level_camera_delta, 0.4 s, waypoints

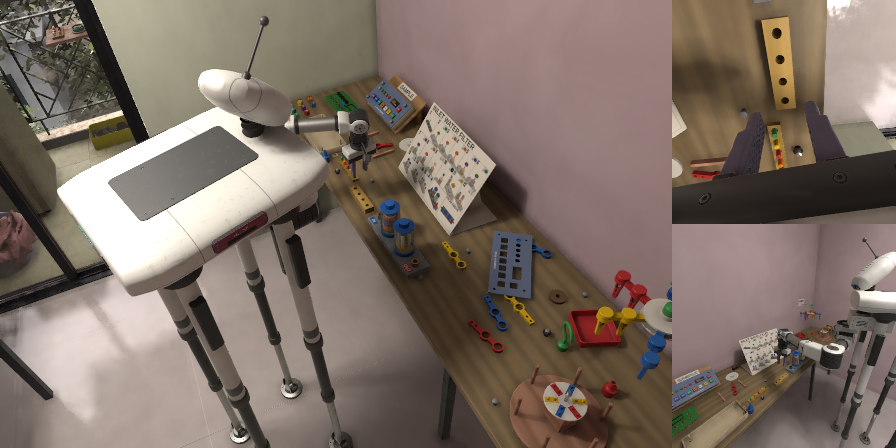R -29 1177 1461, -6 99 11, -87 0 -49, 39. Base. Camera 1334, -7 70 71, 100 10 0

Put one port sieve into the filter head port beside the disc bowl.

R455523590504417503497 B501500500
